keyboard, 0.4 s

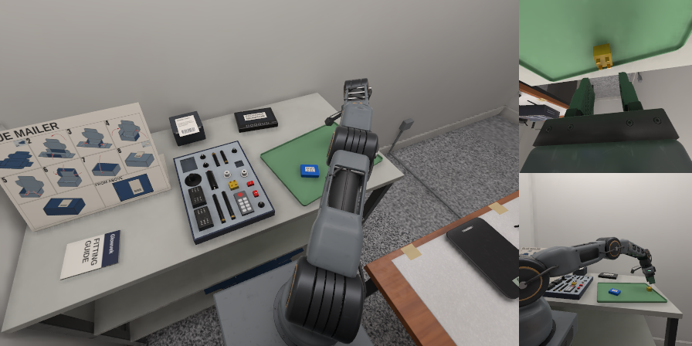R 378 594 727, 31 94 14, -41 0 91, 41. Base. Head -21 50. Camera 672, 0 77 64, 100 0 0

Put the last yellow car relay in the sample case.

> d3 f6 w2
